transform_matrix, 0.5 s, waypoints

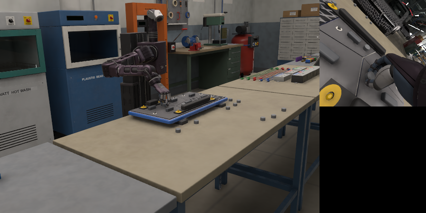R 357 -482 56, 0 0 -100, 97 -25 0, 18, tips 13 23 104, 20 52 105, 5 54 105, -8 35 52, -18 34 47. Base. Camera 1048 -1898 468, -44 86 -26, 89 45 -3
matrix: 0.246 0.969 -0.001 0.357 0.969 -0.246 -0.004 -0.482 -0.004 0.000 -1.000 0.056; gripper: 0.018; thumb: 0.013 0.023 0.104; index: 0.020 0.052 0.105; middle: 0.005 0.054 0.105; ring: -0.008 0.035 0.052; little: -0.018 0.034 0.047
base: 0.000 0.000 0.000

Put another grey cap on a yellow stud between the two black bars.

matrix: 0.259 0.966 0.002 0.358 0.966 -0.259 0.003 -0.484 0.003 0.001 -1.000 0.055; gripper: 0.020; thumb: 0.013 0.020 0.105; index: 0.021 0.054 0.105; middle: 0.005 0.056 0.105; ring: -0.008 0.034 0.052; little: -0.017 0.034 0.047
